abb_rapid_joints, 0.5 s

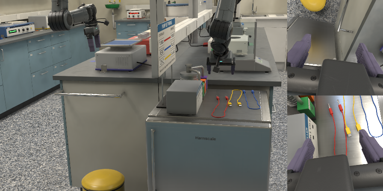R joints -32 75 -80 89 65 -1 73, 74 -510 191, 69 5 -73, 7 -100 0, 94. L joints -23 -4 0 121 4 -94 88, 317 225 256, 8 -7 -99, 99 8 7, 94. Torso joints 771. Base. Camera -1682 -683 562, 92 29 -27, 29 -96 -3
T_ROB_R: MoveAbsJ [-31.9,74.9,-80.1,89.5,65.0,-0.7,72.8], vmax, fine, tool0;
T_ROB_R: g_MoveTo 94.0;
T_ROB_L: MoveAbsJ [-22.6,-4.2,0.1,121.4,4.3,-94.3,88.5], vmax, fine, tool0;
T_ROB_L: g_MoveTo 94.0;
Set_torso [771.5];
Set_base [0.0,0.0,0.0];

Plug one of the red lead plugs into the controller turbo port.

T_ROB_R: MoveAbsJ [-31.9,74.9,-80.1,89.4,65.1,-0.6,72.8], vmax, fine, tool0;
T_ROB_L: MoveAbsJ [-22.7,-4.1,0.0,121.4,4.4,-94.3,88.7], vmax, fine, tool0;
Set_base [11.9,-7.2,7.5];
